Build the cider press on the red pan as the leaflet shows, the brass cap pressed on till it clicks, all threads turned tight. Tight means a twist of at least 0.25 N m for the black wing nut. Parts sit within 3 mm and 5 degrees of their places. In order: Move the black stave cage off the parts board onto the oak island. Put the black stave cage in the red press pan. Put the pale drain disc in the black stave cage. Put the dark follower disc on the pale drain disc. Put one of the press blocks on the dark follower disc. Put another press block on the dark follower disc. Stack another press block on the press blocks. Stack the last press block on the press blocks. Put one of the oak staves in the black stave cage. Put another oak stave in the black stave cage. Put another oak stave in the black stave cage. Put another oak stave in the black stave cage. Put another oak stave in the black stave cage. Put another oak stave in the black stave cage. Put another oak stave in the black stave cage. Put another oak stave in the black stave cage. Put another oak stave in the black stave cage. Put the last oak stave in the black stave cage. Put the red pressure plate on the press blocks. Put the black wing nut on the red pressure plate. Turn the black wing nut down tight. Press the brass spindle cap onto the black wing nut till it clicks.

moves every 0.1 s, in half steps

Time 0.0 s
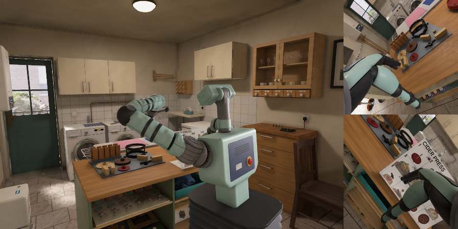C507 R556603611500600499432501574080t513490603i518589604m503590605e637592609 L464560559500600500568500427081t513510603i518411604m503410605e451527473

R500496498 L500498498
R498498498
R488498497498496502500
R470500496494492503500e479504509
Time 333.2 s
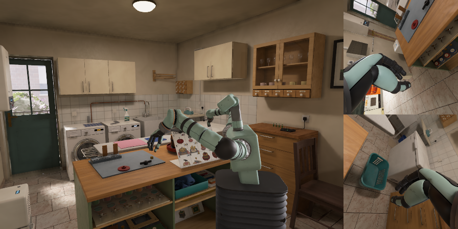C507 R601605778521598498498503600014t513526605i518553606m503553605e637549696 L474575506474593476571502430015t513474605i517446605m504447605e553560454

R590498556502516486500
R592500556502516486500
R590500556504514486500
R588500555504514486500
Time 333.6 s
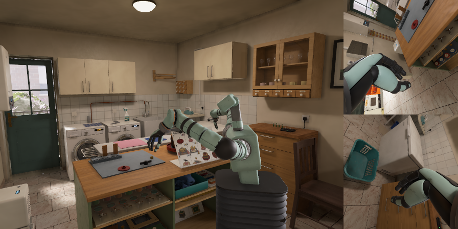C507 R622605791530595495510502599014t513526605i518553606m503553605e633553700 L475575506474593476571502430015t513474605i517446605m504447605e553560454

R579498548501512488500
R562498538501510490500
R539498525503506492500
R517498510
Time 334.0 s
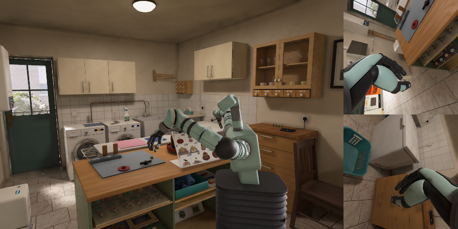C507 R633605798535593494516501599014t513526605i518553606m503553605e625560705 L474575506474593476571502430015t513474605i517446605m504447605e553560454

hold
hold
hold
B502501503
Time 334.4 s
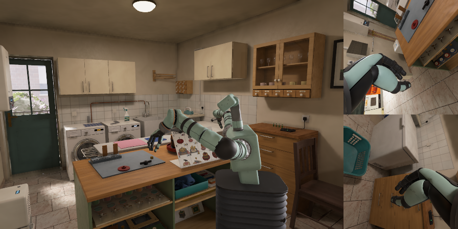C507 R633605798536593494516500599014t513526605i518553606m503553605e625561705 L475575506474593476571502430015t513474605i517446605m504447605e553560454

B510505514
B520512528
B529518542
B537523553
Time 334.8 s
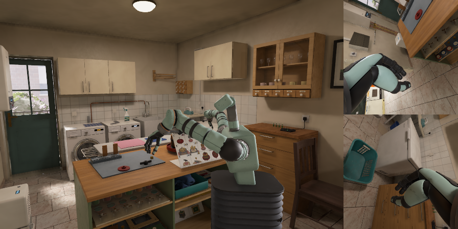C507 R600606796536593498506500600014t513526605i518553606m503553605e606560702 L472574488476593473578502437015t513474605i517446605m504447605e554560446

B543527562
B547530568
B549531571
B548531570
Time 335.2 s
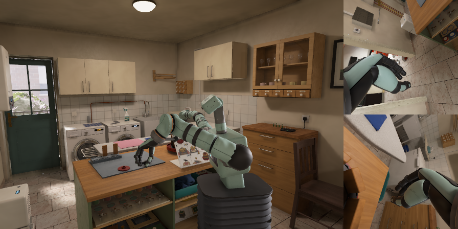C507 R530606777536593505485500599014t513526605i518553606m503553605e557561687 L468575449483593469589501455015t513474605i517446605m504447605e558560427

B544528565
B539524557
B532520546
B523514533
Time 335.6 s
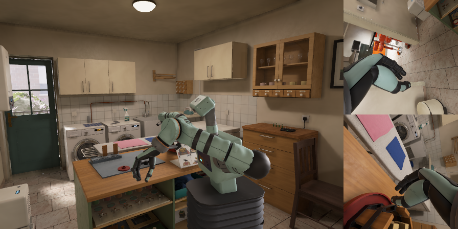C507 R480605752535593512469500595014t513526605i518553606m503553605e519560667 L473575419488594467595502470015t513474605i517446605m504447605e566560411

B513508519
B507502508
B511498508
B523496515
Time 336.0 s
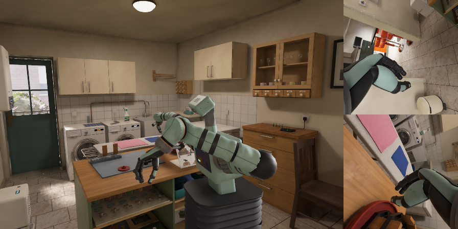C507 R470605748533594512466500594014t513526605i518553606m503553605e509560662 L476574415488593466596502474015t513474605i517446605m504447605e567560408

B535495524
B546494531
B554494537
B559494540
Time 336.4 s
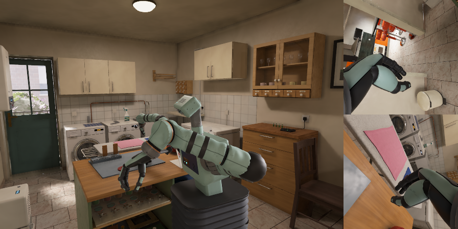C507 R426606732533593516456500590014t513526605i518553606m503553605e478561652 L465575401493593465599501484015t513474605i517446605m504447605e560560405

B559493541
B557493539
B552494536
B544495530
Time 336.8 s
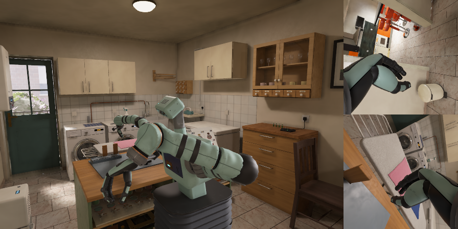C507 R381606709531593520446500584014t513526605i518553606m503553605e441561636 L458575385497593464600501495015t513474605i517446605m504447605e552560400

B533496523
B520497515
B508499506
hold
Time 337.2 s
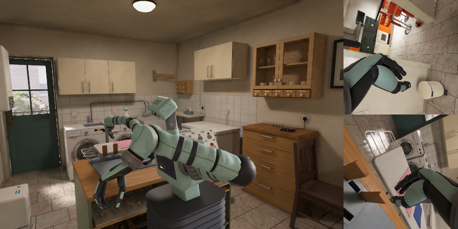C507 R368605701530593521443500582014t513526605i518553606m503553605e428560628 L457575380498593464600501499015t513474605i517446605m504447605e550560398

hold
hold
hold
hold
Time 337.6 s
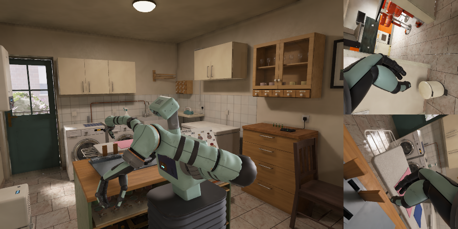C507 R368605701530593521443500582014t513526605i518553606m503553605e427561628 L457575380498593464600501499015t513474605i517446605m504447605e549560397

R502496498
hold
hold
hold
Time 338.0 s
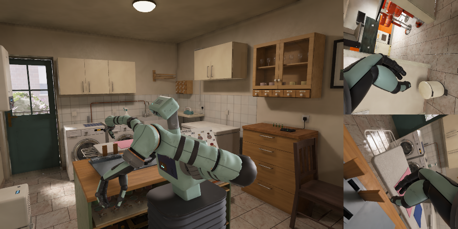C507 R369605701530593521443500582014t513526605i518553606m503553605e427560628 L457575381498593464600502499015t513474605i517446605m504447605e549560398

R502522502t500497500i500503500m500502500
R501546504i500504500m500503500
R503554504t500497500
R505554505500502500500
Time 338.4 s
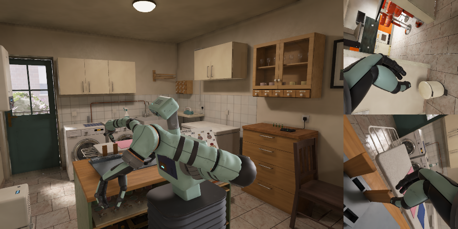C507 R369616702530593521443500582021t512523605i518556606m503556605e426563628 L457575380498593464600501499015t513474605i517446605m504447605e549560397

R505542505500502502500
R502530500
R502514498
R502502498
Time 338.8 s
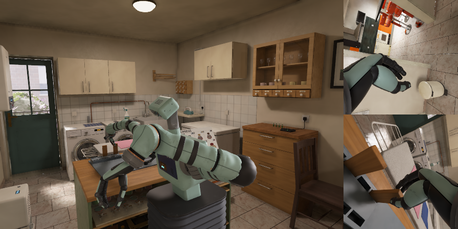C507 R369622703529593520444500583021t512522605i518557606m503556605e425565628 L457575381498593464600502499015t513474605i517446605m504447605e549560398

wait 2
R504496500
hold
Rt500506500i500494500m500495500
hold
Rt500506500i500494500m500495500
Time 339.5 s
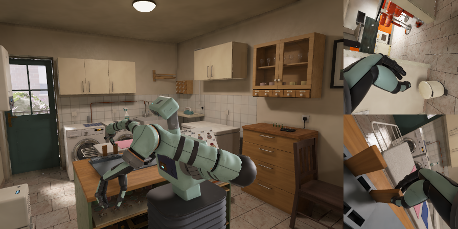C507 R369622703529593520444500583014t512526605i518553606m503553605e425565628 L457575381498593464600502499015t513474605i517446605m504447605e549560398

Rt500506500i500493500m500495500
Rt500505500i500494500m500495500
Rt500502499i500497499m500499499
Rt501507498i500495498m500499499
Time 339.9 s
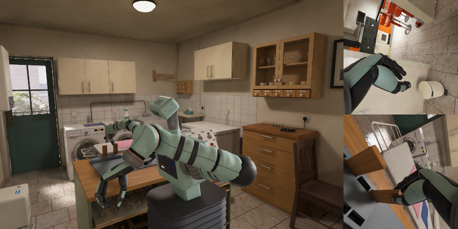C507 R369622703529593520444500583009t512527606i518549606m503549606e425565628 L457575380498593464600502499015t513474605i517446605m504447605e549560398

Rt501512496i499493497m501498499
Rt502515495i499491497m501496499
Rm500496498
R502484498m500495498
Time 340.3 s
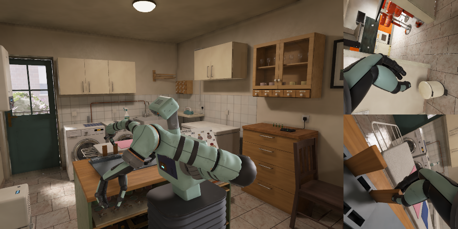C507 R369622703529593520444500583007t512529605i517549606m504550605e425565628 L457575381498593464600502499015t513474605i517446605m504447605e549560398

R502464500i500490496
R504450499
R504444497
R514446484
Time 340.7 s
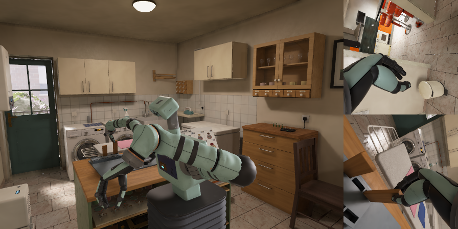C507 R369613702530593520444500583007t513529605i519548606m504550605e427562628 L457575381498593464600502499015t513474605i517446605m504447605e549560398

R529450463
R531450443500496500500
R523452428498490500500
R504458418498484500500
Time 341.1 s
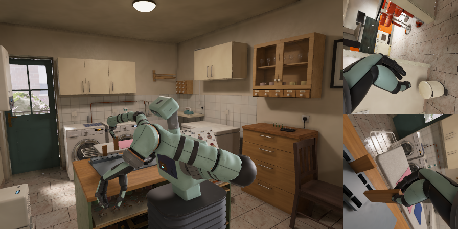C507 R374603691529593522441499581007t513529605i519548606m504550605e441549630 L457575381498593464600502499015t513474605i517446605m504447605e549560398

R485468409498476500500
R472474404498470500500e530484500
R470474404498468500500
R470474404498468500500
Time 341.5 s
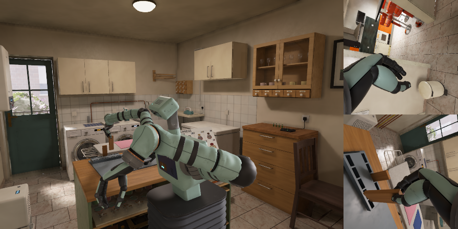C507 R368597671523593528425499566007t513529605i519548606m504550605e448544629 L457575380498593464600501499015t513474605i517446605m504447605e549560397

R472474404498468500500
R472474404498468498500
R470474402498468500500
R470474402498468500500
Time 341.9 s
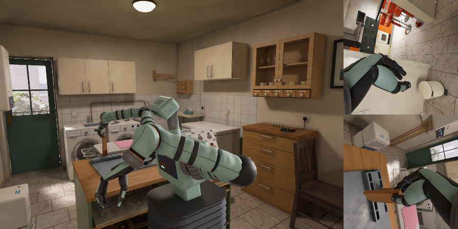C507 R361591650516593533411499546007t513529605i519548606m504550605e449542628 L457575380498593464600502499015t513474605i517446605m504447605e549560397

R472474404498468500500
R472476404498468500500
R470474404498468500500e469520502
R469474405498468500500
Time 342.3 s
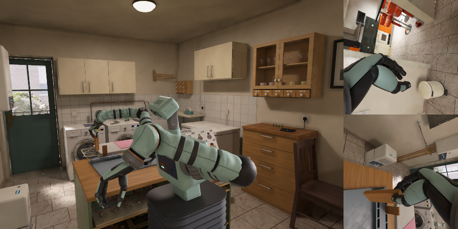C507 R354586628508593536403500524007t513529605i519548606m504550605e445544628 L457575380498593464600502499015t513474605i517446605m504447605e549560398

R471474406498468500500
R471476406498468500500
R471474406498468500500
R471474408500468500500
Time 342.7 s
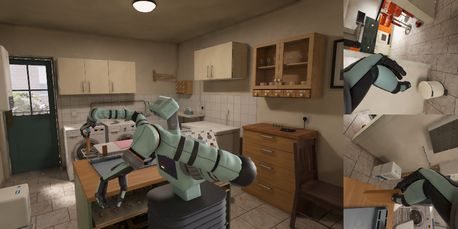C507 R347581607500593536400500499007t513529605i519548606m504550605e435550627 L457575380498593464600502499015t513474605i517446605m504447605e549560398

R471474410500470500500
R476476420498474502500
R481482439498478502500
R491488463500486500500
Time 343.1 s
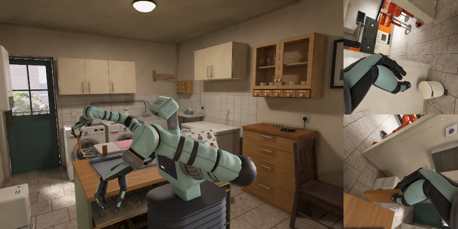C507 R340576590493594535402500479007t513529605i519548606m504550605e422558623 L457575380498593464600501499015t513474605i517446605m504447605e549560398

R498492484
hold
R504498502500500502500
R504498502
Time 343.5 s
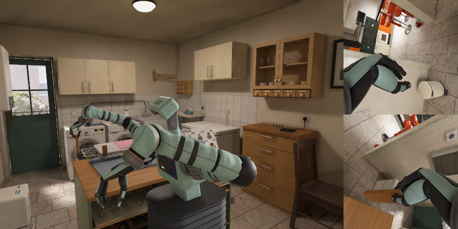C507 R340576588492593535403500477007t513529605i519548606m504550605e420559622 L457575380498593464600502499015t513474605i517446605m504447605e549560398

hold
B497500497
B488501487
Rt503514496 B474503474
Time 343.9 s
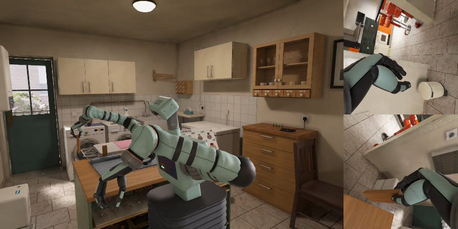C507 R342576591493593535402500478007t513529605i519548606m504550605e424559625 L455576382498594465600501497015t513474605i517446605m504447605e549560398

B462505462
B452506453
B445508446
B441509441
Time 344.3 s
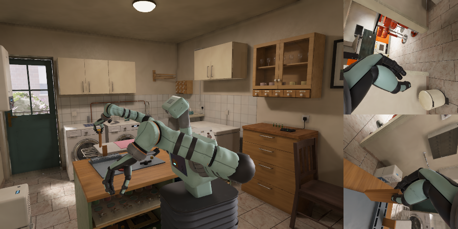C507 R373575623497593535400500492007t513529605i519548606m504549605e458558645 L456574400492593465599502483015t513474605i517446605m504447605e551560402

B441508441
B444508444
B450507450
B460505459
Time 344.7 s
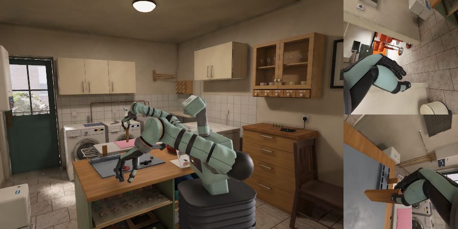C507 R414575655503593535400500509007t513529605i519548606m504549605e501559661 L459575421487593467594502467015t513474605i517446605m504447605e550560407

B471503471
B484502484
B492499492
B490494488
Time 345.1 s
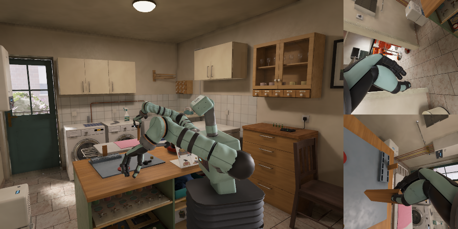C507 R430575664505593535401500515007t513529605i519548606m504549605e517559666 L460575428484593468592502461015t513474605i517446605m504447605e551560409

B479487477
B468481465
B459476455
B452473447
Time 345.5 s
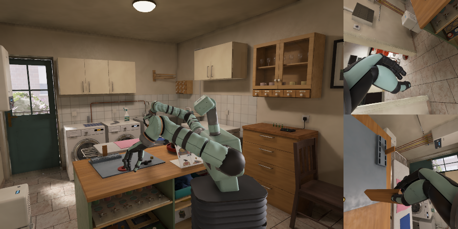C507 R454575687509593535403500526007t513529605i519548606m504549605e544558680 L460575449482593470588502452015t513474605i517446605m504447605e551560421

B448472443
B447471443
B449472445
B454475450
